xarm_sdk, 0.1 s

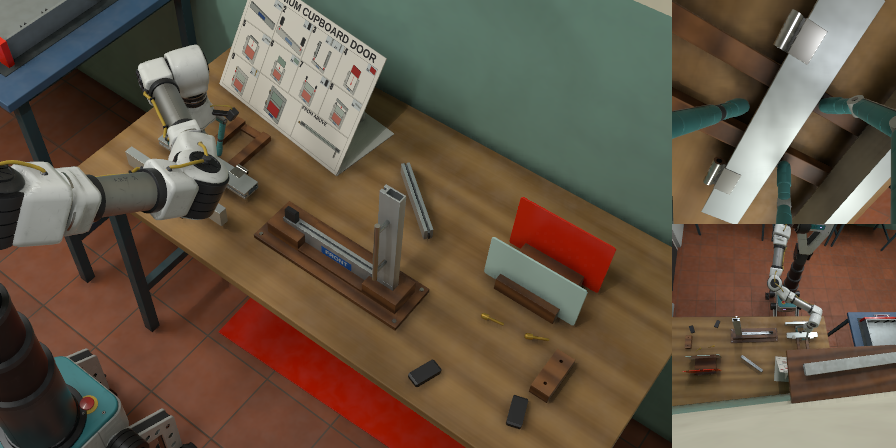R 592 -4 33, -1 0 -100, -100 1 1, 80, tips 0 -46 199, 40 23 199, -40 23 200. Base. Camera -289 -1085 1569, 48 38 -79, 62 -79 0
arm.set_servo_cartesian([591.7, -3.7, 32.5, 179.2, -0.1, -90.3])
arm.set_gripper_position(389)
arm.move_thumb(0.0, -46.4, 199.3)
arm.move_index(40.3, 23.1, 199.5)
arm.move_middle(-40.3, 23.3, 199.6)
base.move(0.0, 0.0, 0.0)

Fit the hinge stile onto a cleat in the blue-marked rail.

arm.set_servo_cartesian([591.9, -3.9, 32.6, 179.2, -0.1, -90.3])
arm.set_gripper_position(356)
arm.move_thumb(0.0, -40.4, 199.2)
arm.move_index(35.3, 20.1, 199.5)
arm.move_middle(-35.3, 20.3, 199.6)
base.move(0.0, 0.1, 0.0)
